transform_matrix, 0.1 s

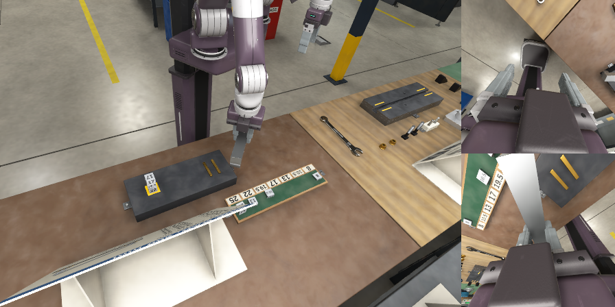R 330 -412 152, -5 17 -99, -95 -30 -1, 29. L 350 2 294, 0 0 -100, 0 -100 0, 94. Base. Camera 538 -946 700, -27 61 -74, 86 50 9
right matrix: 0.295 -0.955 -0.046 0.330 -0.940 -0.298 0.165 -0.412 -0.172 -0.005 -0.985 0.152; gripper: 0.029
left matrix: 1.000 0.000 -0.002 0.350 0.000 -1.000 0.001 0.002 -0.002 -0.001 -1.000 0.294; gripper: 0.094
base: 0.000 0.000 0.000

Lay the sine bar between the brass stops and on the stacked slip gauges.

right matrix: 0.153 -0.988 -0.018 0.321 -0.979 -0.154 0.136 -0.439 -0.137 -0.003 -0.991 0.167; gripper: 0.019
left matrix: 1.000 0.000 -0.001 0.350 0.000 -1.000 0.001 0.002 -0.001 -0.001 -1.000 0.294
